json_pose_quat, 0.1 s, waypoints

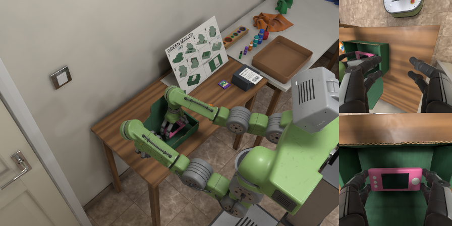R 594 14 829, 0 0 -100, 1 100 0, 115, tips 18 -66 148, 18 65 148, -18 65 148, -18 -66 148. L 556 207 906, 0 -37 -93, 0 93 -37, 60, tips 18 38 147, 18 -38 147, -18 -38 147, -18 38 147. Base. Camera -48 728 2182, 42 -45 -79, -72 -69 0
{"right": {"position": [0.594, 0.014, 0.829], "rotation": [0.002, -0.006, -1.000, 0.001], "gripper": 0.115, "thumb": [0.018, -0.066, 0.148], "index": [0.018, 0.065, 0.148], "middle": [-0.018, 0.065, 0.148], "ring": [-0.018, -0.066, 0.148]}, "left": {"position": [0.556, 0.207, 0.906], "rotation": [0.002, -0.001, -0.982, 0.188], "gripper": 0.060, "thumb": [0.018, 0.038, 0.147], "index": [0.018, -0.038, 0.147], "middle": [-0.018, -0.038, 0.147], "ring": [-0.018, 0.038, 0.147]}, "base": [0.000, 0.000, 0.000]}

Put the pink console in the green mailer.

{"right": {"position": [0.595, 0.014, 0.805], "rotation": [0.002, -0.006, -1.000, 0.002], "gripper": 0.101, "thumb": [0.018, -0.057, 0.149], "index": [0.018, 0.051, 0.151], "middle": [-0.018, 0.048, 0.151], "ring": [-0.018, -0.049, 0.151]}, "left": {"position": [0.555, 0.207, 0.907], "rotation": [0.006, 0.006, -0.982, 0.190], "gripper": 0.059}}
